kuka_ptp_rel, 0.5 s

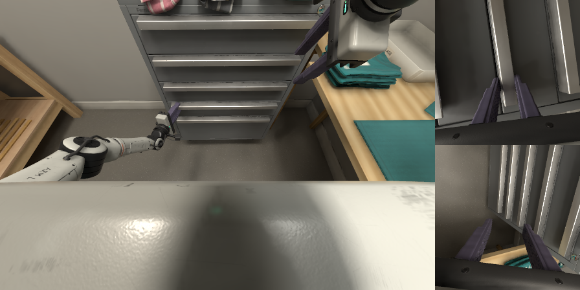R joints 111 52 -86 124 84 -92 -16, 467 -201 929, 50 -2 -87, 87 -4 50, 59. L joints 50 19 -118 35 -72 -45 88, 693 217 537, 95 -26 -17, -17 0 -98, 27. Torso joints 197. Base. Head 0 62. Camera 136 0 1146, 47 0 -88, 0 -100 0

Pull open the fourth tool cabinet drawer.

R: PTP_REL {A1 -0.13, A2 0.02, A3 -0.09, A4 0.04, A5 -0.15, A6 0.11, A7 0.03}
L: PTP_REL {A1 1.14, A2 1.99, A3 -1.91, A4 4.69, A5 2.64, A6 -1.05, A7 -2.39}
L: GRIP(0.0)
SET_torso({t1 1.0})
